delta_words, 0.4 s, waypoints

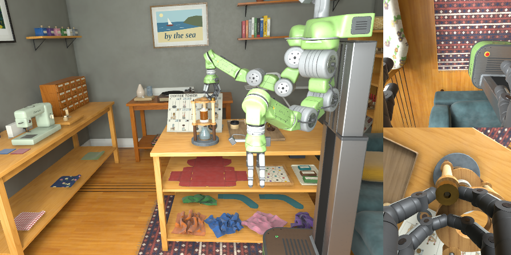R 109 376 1776, -1 100 0, -92 -1 -38, 20, tips 18 -17 146, 18 18 146, -18 4 140, -18 -5 140. L 197 466 893, -1 100 0, 14 0 99, 126, tips 18 74 147, 18 -74 147, -18 -74 147, -18 74 147. Base. Camera 685, -2 31 95, 100 5 0

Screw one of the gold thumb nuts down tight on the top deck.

R right 11 up 1 cw 34 close 15t500531482i500457471m500473480r500527481 L right 0 B500500500
